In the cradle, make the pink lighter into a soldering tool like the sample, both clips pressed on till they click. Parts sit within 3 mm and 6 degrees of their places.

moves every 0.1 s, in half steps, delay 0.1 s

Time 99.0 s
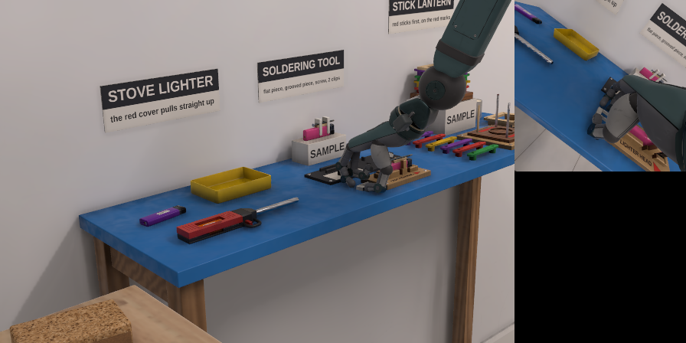C517 R542599538482598490431495572011t517529606i517565608m507544575e611474502

Rt500504501i500495500
Ri501495500
Rt500502500i501495500
Rt499500500i500499499
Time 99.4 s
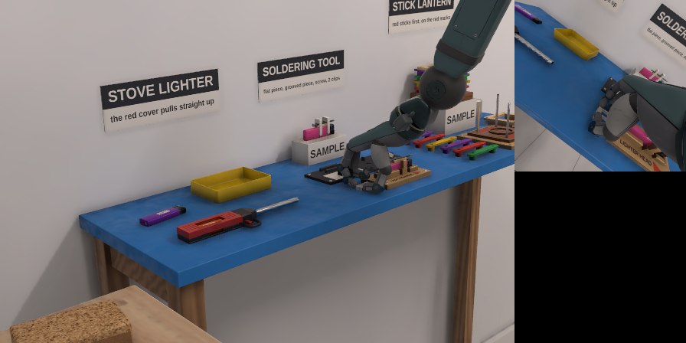C517 R542599538482598490431495572005t518532606i519559608m507544575e611474502

Rt500500499i500499498m500500499
Ri500498498m500500497
R500500500t500502499i500497499
R500494500t500502500m500500497
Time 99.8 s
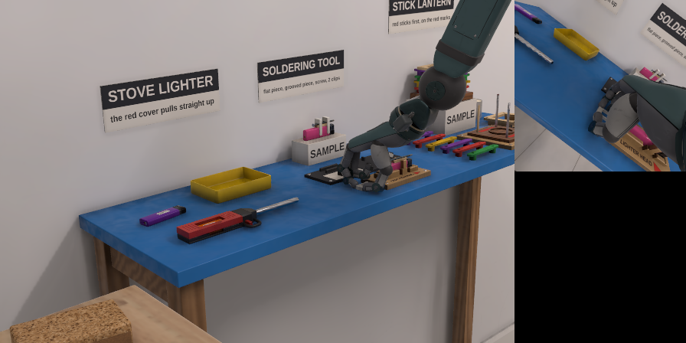C517 R542600538482598490431495572004t518532605i518559607m507544572e611474502

R497484499m500500497
R496466498t500501500m500500497
R500454507m500500497
R507450526502504499500t500500499
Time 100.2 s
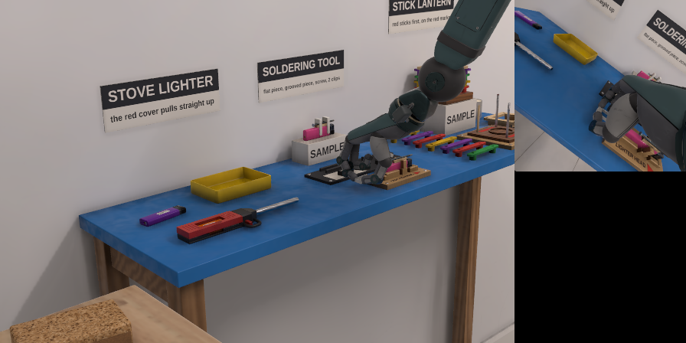C517 R541593539482598490431495572004t518533606i518559608m507544569e616471499

R516460551501508497500
R523480573502512496500
R526496585504512495500
R528502589504512495500
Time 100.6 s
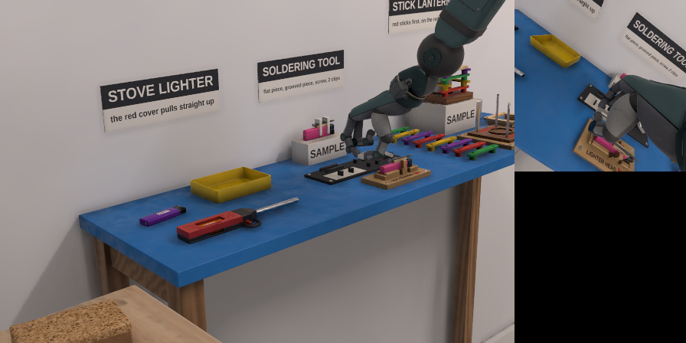C517 R545588553484598493437495577004t518532606i518559608m507544568e619471502

R530508585504512495500
R527522573504510495500
R520530554
R511528529
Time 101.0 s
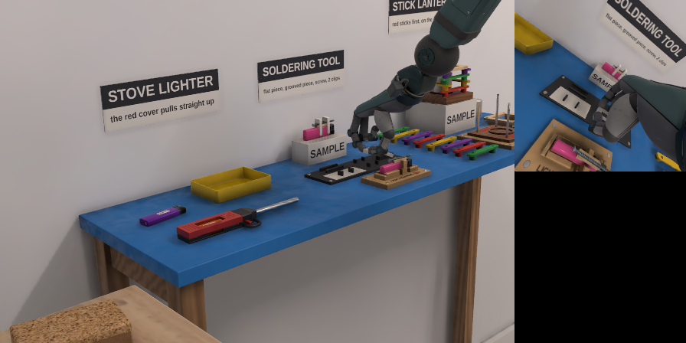C517 R550592568486599496442495581004t518532606i518559608m507544568e617474509

R505520508
R503512501
R503506501
hold
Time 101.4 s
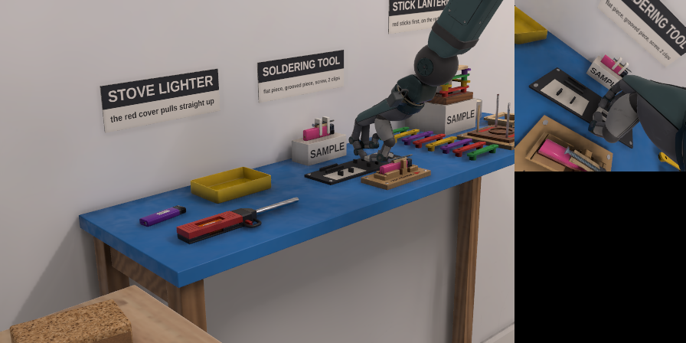C517 R550595569486599496442495581004t518532606i518559608m507544568e616476511

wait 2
R500502500
R500506500
R500506500
R500506500i500498500m500500501
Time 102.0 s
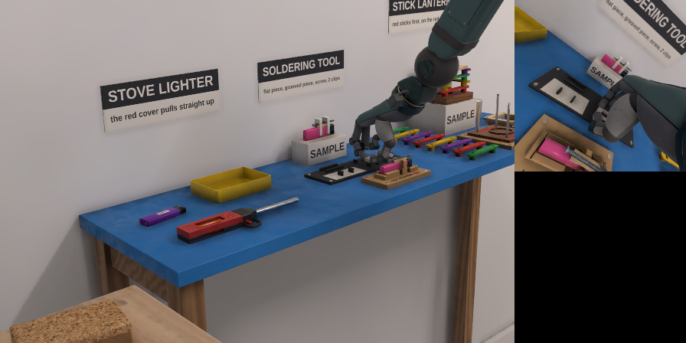C517 R550596569486599497442495581004t518532606i518559608m507544568e615476512

R500506500
R500508500500500500500
R502508499
R503506501m500500501
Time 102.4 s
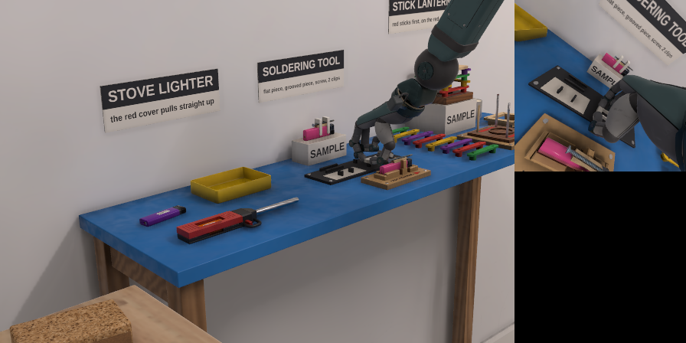C517 R550597569486599497442495581004t518532605i518559608m507544568e615477512

hold
hold
hold
R500500500i501498498
R500494500t500501500m500500499
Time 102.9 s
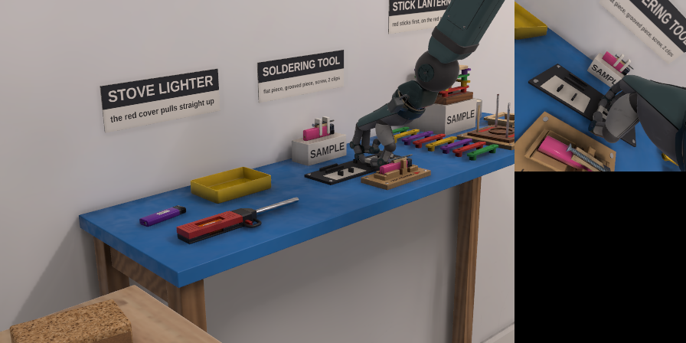C517 R551597569486599497442495581004t518532605i518559608m507544569e615477512

R500478500
R498462497i500498499
R494456480498502504500
R488460458495502508500
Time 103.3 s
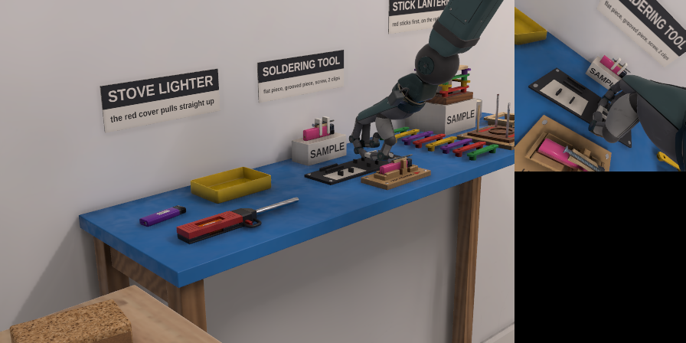C517 R550592568486599496442495581004t518532606i519559608m507544568e618473508

R479474437495500510500
R474492422493500512500
R472500416491500513500
R471502414490498514500
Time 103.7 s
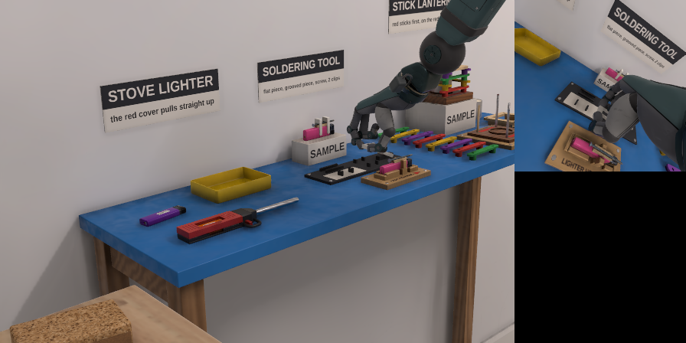C517 R546587554478597492443494582004t518533606i518559608m507544568e620470501

R473510417490498514500
R477524427490498511500
R485546455494498506500
R495562482
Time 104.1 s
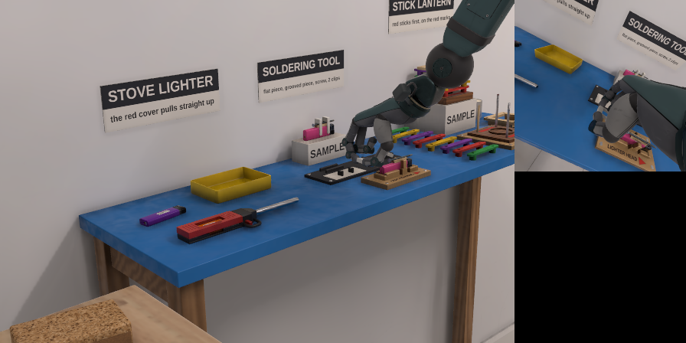C517 R541591538470594485442495582004t518533606i518559608m507544568e616471499

R502548499
R508524505501500497500
R508506505
R505500504
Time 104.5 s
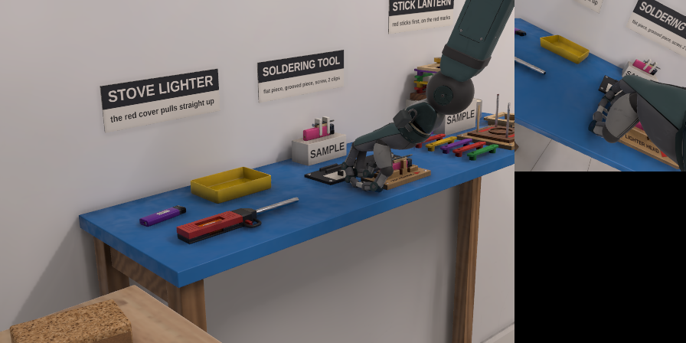C517 R542599538471594485442495581004t518532606i518559608m507544568e611474502

hold
hold
hold
R501498502
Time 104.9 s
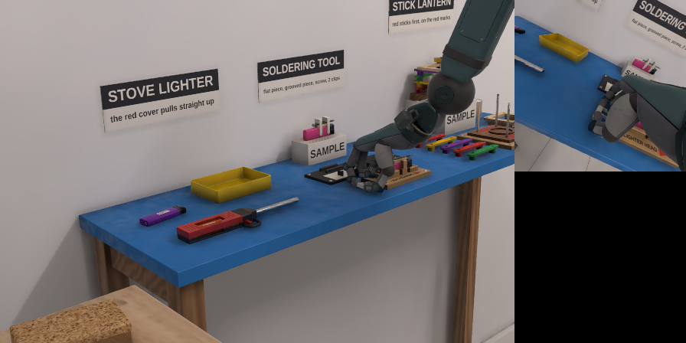C517 R542599538471595485442495581004t519532606i518559608m507544568e612474502

R501496502t499501499
R503492501m500500499
R504488502
R504488502500500500500m500500498
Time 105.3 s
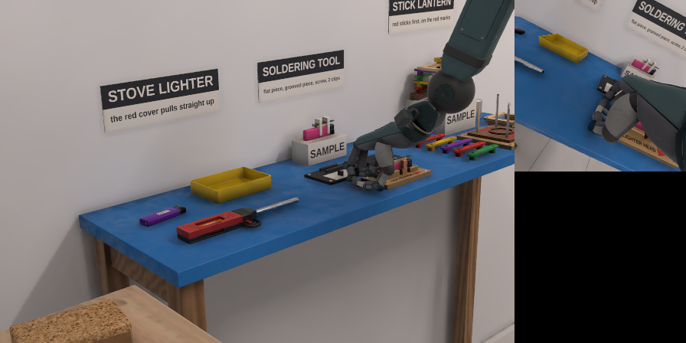C517 R543598538471595485442495582004t519532606i518559608m507544568e613473502

R505490504i500497499
R505490504502500499500i500498500
R505492504m500500501
R505494504
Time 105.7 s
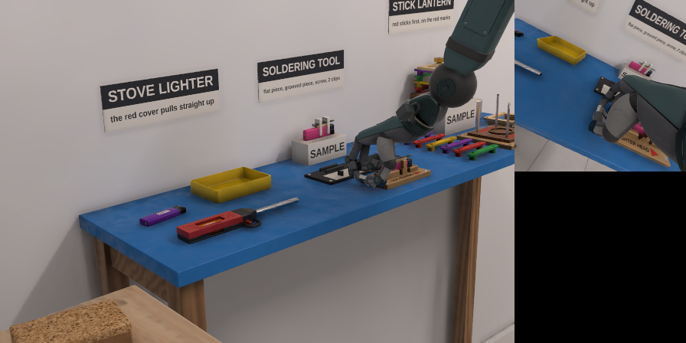C517 R544596539471595486442495582004t518533606i518559608m507544566e615472501

R504496502i501497499
hold
hold
hold
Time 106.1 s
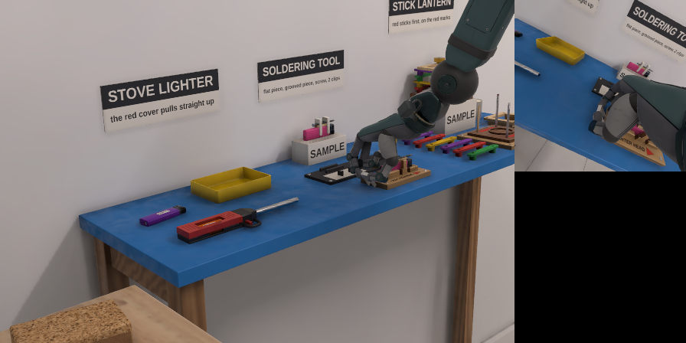C517 R544595539472595486443495582004t518533606i519559609m507544567e615472501

R501498502
R504498502501500497500
R508496505
R510496508
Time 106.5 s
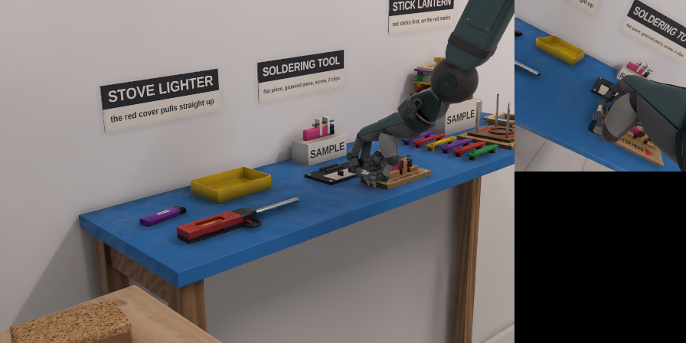C517 R545595540473595487442495582004t519533606i519559609m507544567e616472500

R510496508502500499500
R510498508502500496500
R509500506
R505500504
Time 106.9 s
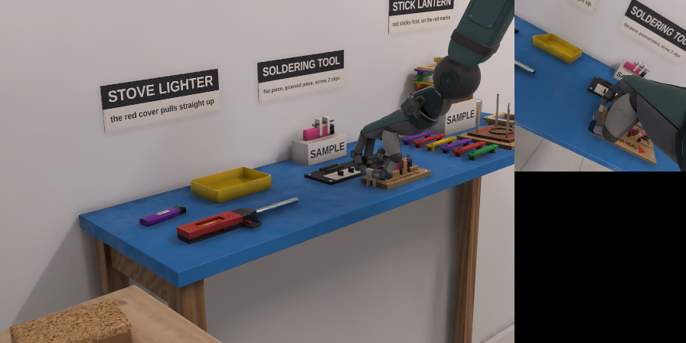C517 R547594542474596487442495581004t518533606i519559609m507544567e617471500

hold
hold
Ri500498499
Rt499500500i500499500
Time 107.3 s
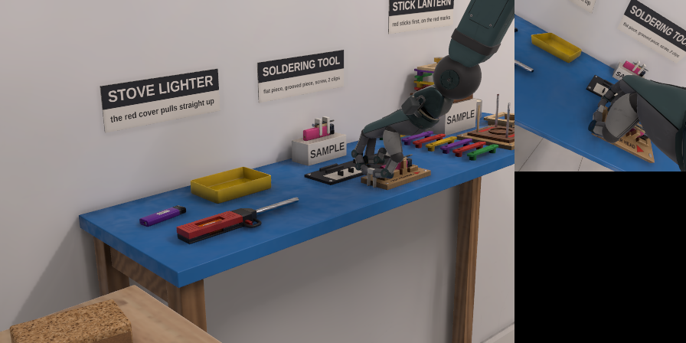C517 R547594542474596488442495582004t518533606i519559609m507544567e617471500

Rt500499500i500501500
Rt500496501i500503500
Rt500495501i500505500
Rt499494501i499508499m500500503
Rt499498500i499505499m500500505
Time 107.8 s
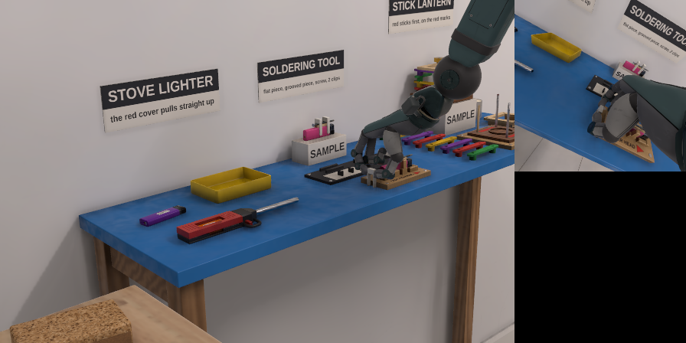C517 R547594542474596488442495582011t518528607i518563609m507544567e617471500

Rm499500505
Rm499500504
hold
Rm500500501
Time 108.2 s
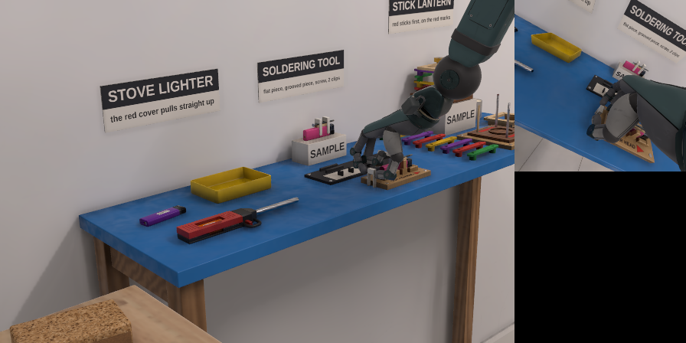C517 R547594542474596488442495582014t517527607i518567608m506544573e617471500

hold
hold
hold
hold
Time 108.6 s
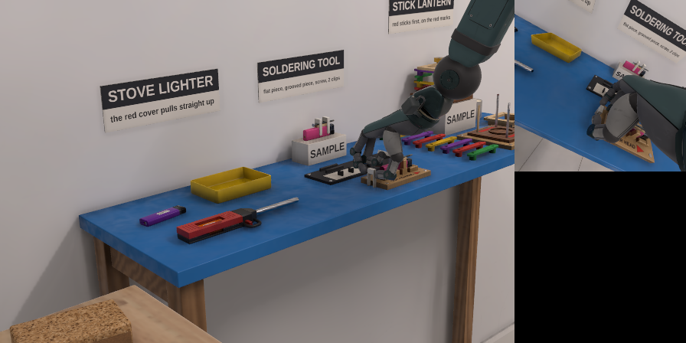C517 R547594542474596488442495582014t517527607i518567608m506544574e617471500

hold
hold
hold
R500500500502498499500
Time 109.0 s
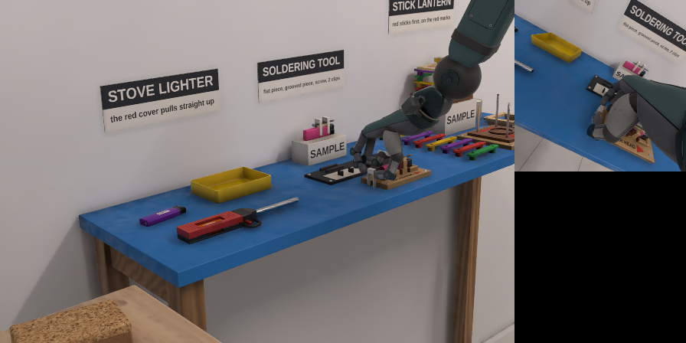C517 R547594542474596488442495582014t517527607i518567608m506544574e617471500

hold
R500498500505494497500
R500496500507490493500
R500496500509486492500
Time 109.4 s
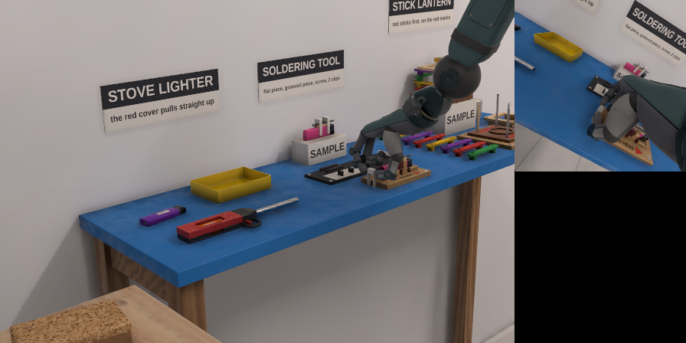C517 R547594542477597490438494578014t517527607i518567608m506544574e618471500

R500496500509486492500
R500496500507490493500
R500498500504494495500
hold
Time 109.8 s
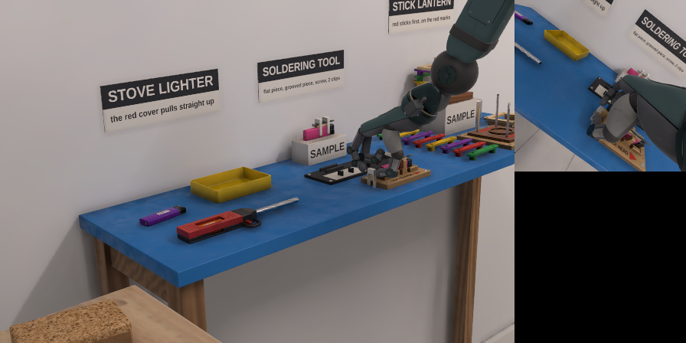C517 R547594542483598493432493573014t517527607i518567608m506544574e618471500

R500500500502498499500
hold
R500500500500500500500
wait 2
Rt500505500i500495500
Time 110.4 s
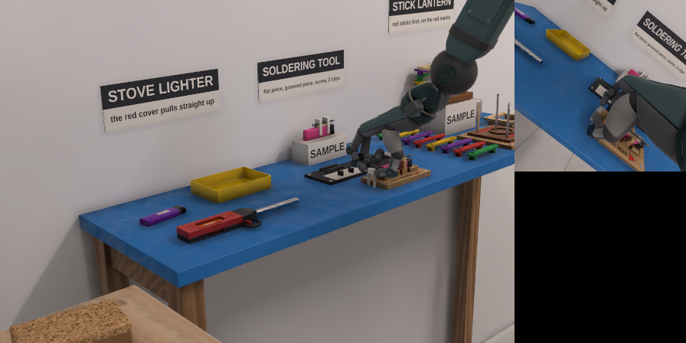C517 R547594542483598494431493572014t517527607i518567608m506544574e618471500

hold
Ri500495500
Ri500495500
Rt500501500i500495500
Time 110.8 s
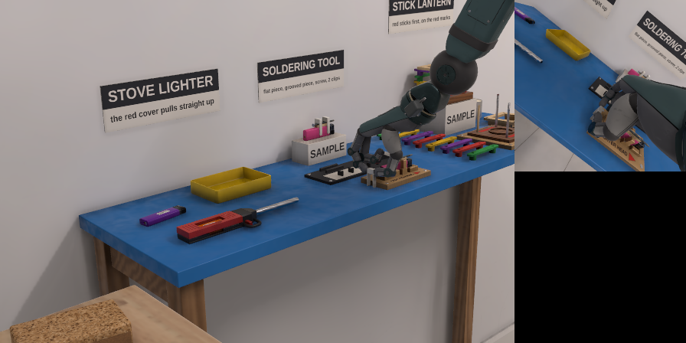C517 R547594542483598494431493572006t517532607i518561608m506544574e618471500

Rt500502500i500495500
Rt500499499i500499499
Rt501501498i501498498m500500499
Rt501504497i501496497m500500497
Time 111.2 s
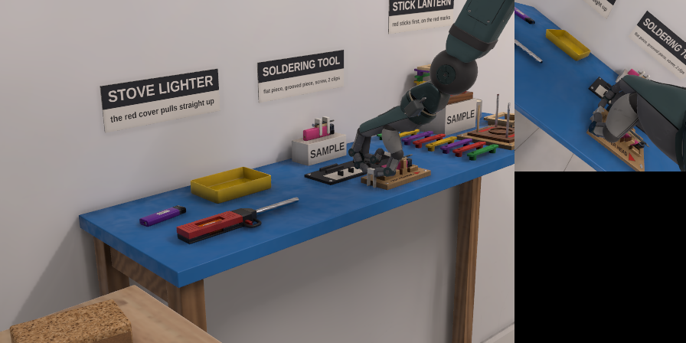C517 R547594542483598494431493572005t517531606i518559608m506544574e618471500

hold
R500496500t500505498i500494498m500500497
R500492500i501494498m500500497
R500480500m500500497
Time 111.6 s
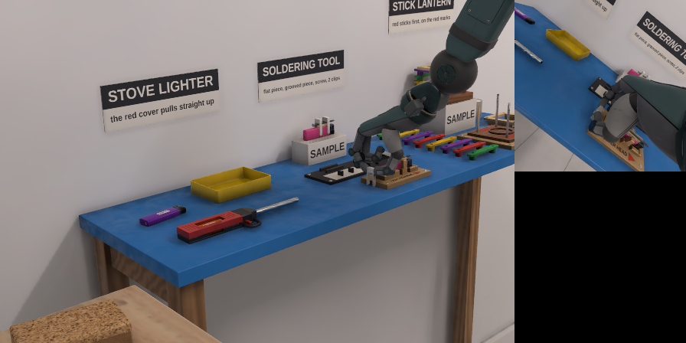C517 R547593542483598494431493572004t518533606i518559608m506544570e619470499

R500464500m500500497
R512452507500502500500
R527448521500508500500m500500497
R544460531500514500500
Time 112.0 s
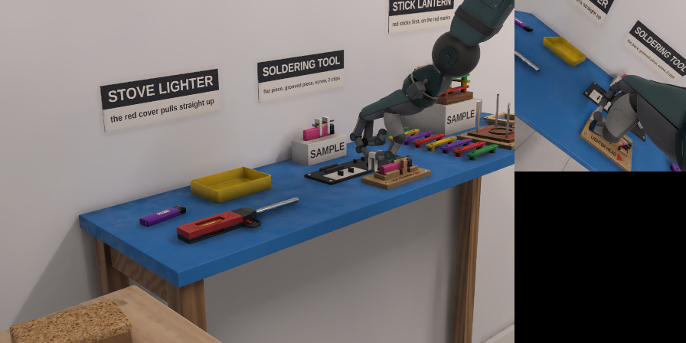C517 R550583544483598494433493574003t518533606i519559608m506544566e626467495

R556482540500516500500m500500497
R551502539499514498500
R533510526500510500500
R519510514m500501499
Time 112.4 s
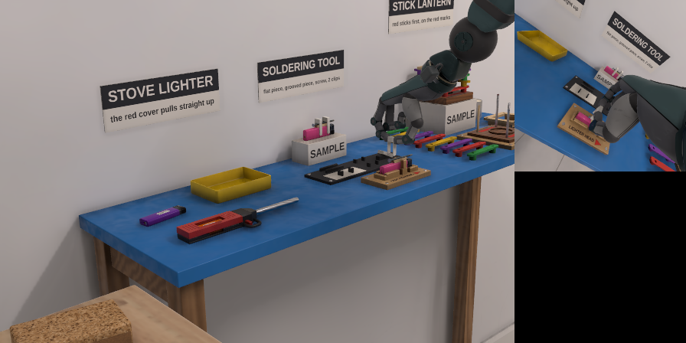C517 R559582551482598495441493580003t518533606i519559608m506544564e631466494

R509506506
R502504503500500500500
hold
hold
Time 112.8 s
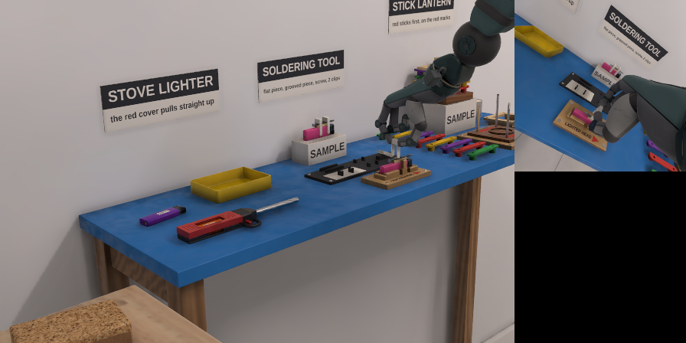C517 R560583552482598496442493581004t518533606i519559608m506545563e630466495

hold
R500502500
R499504503
R499506503
R500508500498502501500
R500510500
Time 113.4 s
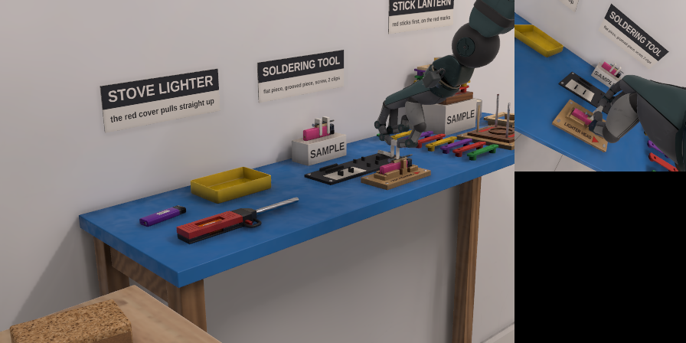C517 R560584552482598496442493581004t518533606i519559608m506545563e629467496

R502510499500500500500
R502510499
R502510499
R500510500
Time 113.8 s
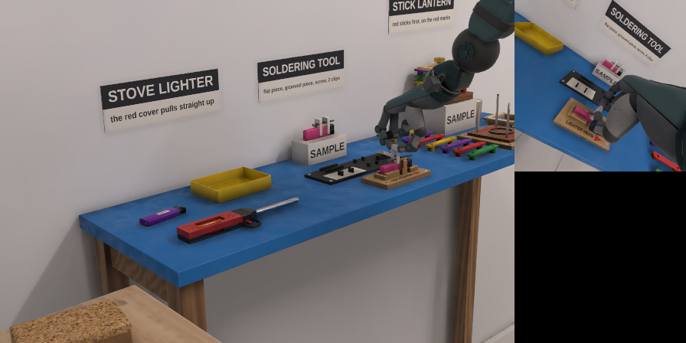C517 R560586552482598496442493581004t518533606i519559608m506545563e628467497

R500510500
R498510501
R498508501
R500506500
